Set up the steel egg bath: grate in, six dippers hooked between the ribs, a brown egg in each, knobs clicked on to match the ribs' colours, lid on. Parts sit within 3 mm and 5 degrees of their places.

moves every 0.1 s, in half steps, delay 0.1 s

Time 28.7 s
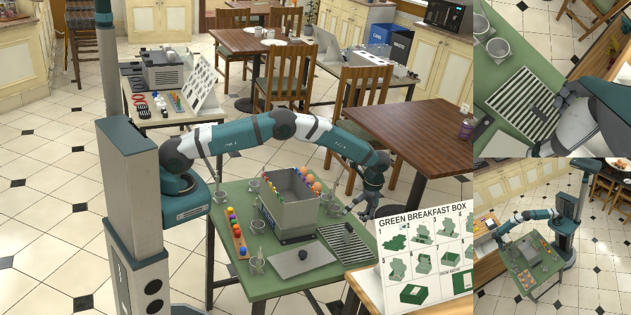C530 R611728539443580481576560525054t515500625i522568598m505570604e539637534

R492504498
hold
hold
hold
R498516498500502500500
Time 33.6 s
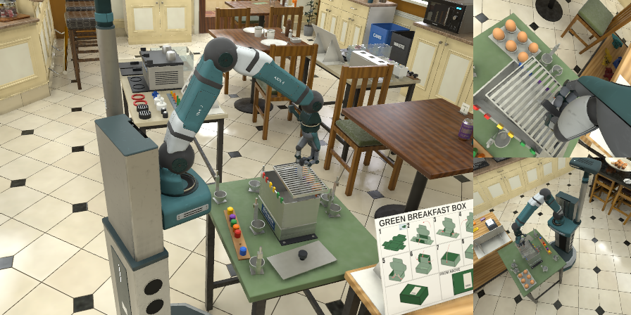C530 R559689568450585483581553527005t518551617i522570598m505572604e491587540

R478506515
R494502506500500500500
hold
hold
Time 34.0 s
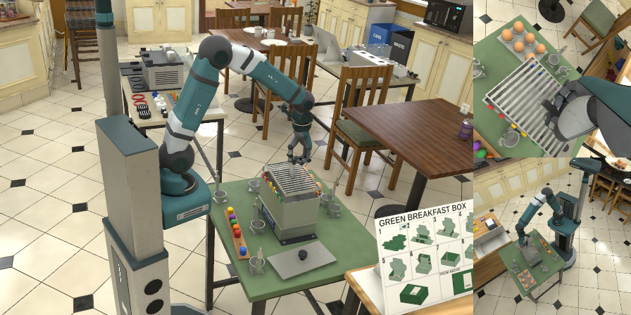C530 R555690571450585483580553528005t518551617i522570599m505572604e487586540

R498498500500496498500
R498498500502494496500
R496498500502494496500
R496500500500494496500
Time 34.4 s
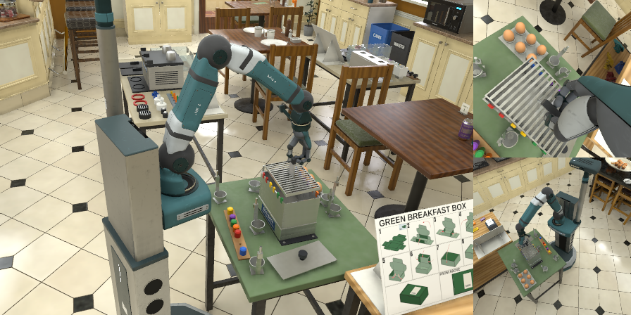C530 R554690570452586482580551530005t518551617i522570599m505572604e486586540

R498506500500494498500
R500510500
hold
hold
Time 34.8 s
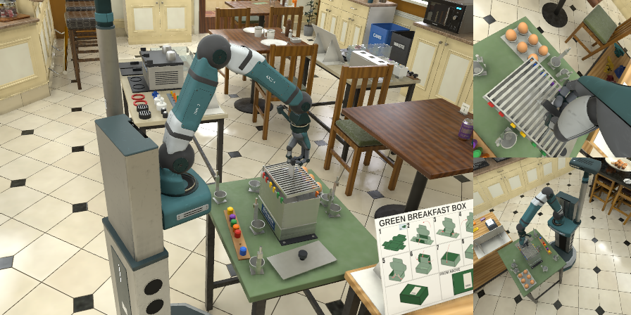C530 R554692570453586481580551532005t518551617i522570599m505572604e486586540

hold
R500504500
R500508500502500498500
R498510500
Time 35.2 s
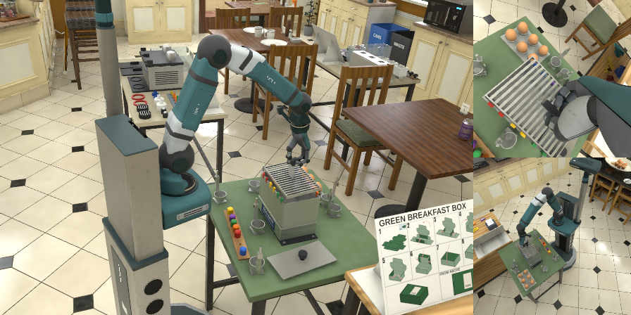C530 R554692570453586481580550532005t518551617i522570599m505572604e486586540

R496508500
R494506498
R494504498
R496504498
